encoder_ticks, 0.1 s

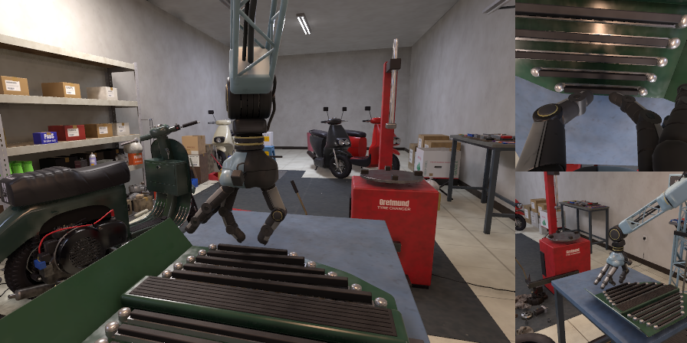R joints -32 99 -51 99 108 54 -67, 624 -106 896, 0 0 -100, 99 -13 0, 27, tips 0 -26 176, 30 125 157, 0 24 178, -30 125 157. Torso joints 918. Camera 524 501 1142, 14 -97 -18, -99 -13 -2
1678,3171,1467,3172,3273,2662,1280,27,0,-26,176,30,125,157,0,24,178,-30,125,157,918

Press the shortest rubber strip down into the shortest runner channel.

1686,3183,1476,3153,3280,2651,1281,27,0,-26,176,30,125,157,0,24,178,-30,125,157,918
